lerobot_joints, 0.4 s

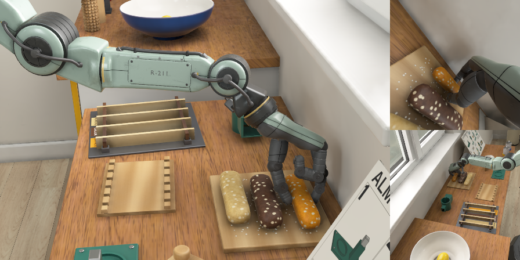R joints 24 45 42 -12 -47 -16, 789 -351 837, -7 -37 -93, 98 -18 0, 18, tips 20 31 148, 20 82 150, 8 52 79, -14 50 71. Torso joints 655. Camera 384 -1215 1433, 21 88 -44, 97 -25 -4
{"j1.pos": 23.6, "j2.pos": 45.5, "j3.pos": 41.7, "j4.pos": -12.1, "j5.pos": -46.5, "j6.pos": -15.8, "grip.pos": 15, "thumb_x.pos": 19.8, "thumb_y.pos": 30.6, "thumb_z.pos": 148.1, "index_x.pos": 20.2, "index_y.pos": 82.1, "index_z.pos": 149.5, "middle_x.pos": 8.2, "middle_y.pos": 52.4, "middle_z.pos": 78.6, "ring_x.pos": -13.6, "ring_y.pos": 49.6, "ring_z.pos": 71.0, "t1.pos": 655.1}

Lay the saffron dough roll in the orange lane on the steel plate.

{"j1.pos": 23.6, "j2.pos": 45.0, "j3.pos": 44.3, "j4.pos": -11.7, "j5.pos": -48.6, "j6.pos": -16.4, "grip.pos": 2, "thumb_x.pos": 19.8, "thumb_y.pos": 39.6, "thumb_z.pos": 146.1, "index_x.pos": 21.2, "index_y.pos": 73.0, "index_z.pos": 147.5, "middle_x.pos": 8.2, "middle_y.pos": 53.4, "middle_z.pos": 76.6, "ring_x.pos": -13.6, "ring_y.pos": 50.6, "ring_z.pos": 68.0, "t1.pos": 655.2}
